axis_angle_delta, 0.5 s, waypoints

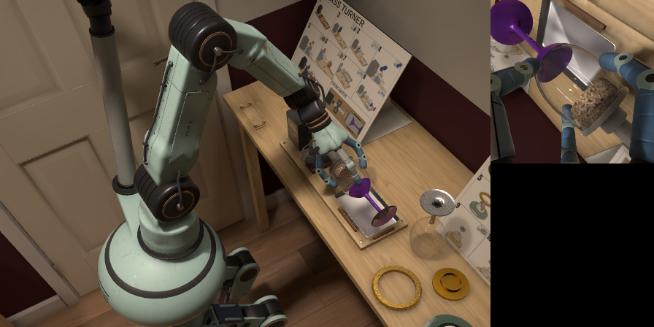R 397 -98 95, 20 -59 -78, 15 81 -57, 78, tips 0 -48 146, 44 16 147, -43 17 146. Base. Camera -72 -762 1101, 19 63 -75, 90 -42 -13

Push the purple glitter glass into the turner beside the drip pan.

position: 0.0 1.9 0.4; rotation: 0.58 -0.60 0.56 0.4; gripper: 6.3; thumb: 0.0 3.2 -0.9; index: -3.9 -1.4 -1.4; middle: 3.9 -1.4 -1.5
base: -0.1 0.0 0.0
